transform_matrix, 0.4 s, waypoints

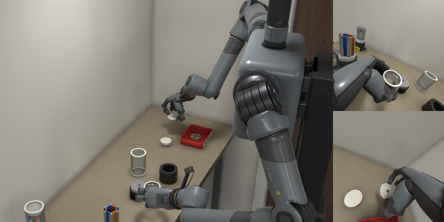R 434 -436 88, 0 0 -100, 80 -60 0, 25, tips 17 18 108, 27 75 109, 6 45 64, -14 43 57. L 379 72 93, 36 -74 -56, -90 -44 0, 49, tips 17 -13 124, 26 -79 124, 6 -78 125, -14 -42 57. Camera 0 1388 1198, 22 -84 -50, -96 -26 3
right matrix: 0.601 0.799 0.002 0.434 0.799 -0.601 0.003 -0.436 0.004 -0.001 -1.000 0.088; gripper: 0.025; thumb: 0.017 0.018 0.108; index: 0.027 0.075 0.109; middle: 0.006 0.045 0.064; ring: -0.014 0.043 0.057
left matrix: 0.245 -0.900 0.360 0.379 -0.508 -0.436 -0.743 0.072 0.826 -0.001 -0.564 0.093; gripper: 0.049; thumb: 0.017 -0.013 0.124; index: 0.026 -0.079 0.124; middle: 0.006 -0.078 0.125; ring: -0.014 -0.042 0.057

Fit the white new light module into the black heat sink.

right matrix: 0.189 0.982 -0.002 0.439 0.982 -0.189 0.013 -0.335 0.013 -0.004 -1.000 0.124; gripper: 0.010; thumb: 0.018 0.025 0.106; index: 0.026 0.068 0.107; ring: -0.013 0.043 0.057
left matrix: 0.246 -0.900 0.360 0.379 -0.508 -0.436 -0.743 0.072 0.826 0.000 -0.564 0.093; gripper: 0.035; thumb: 0.019 -0.036 0.119; index: 0.025 -0.066 0.123; middle: 0.006 -0.067 0.121; ring: -0.013 -0.042 0.057
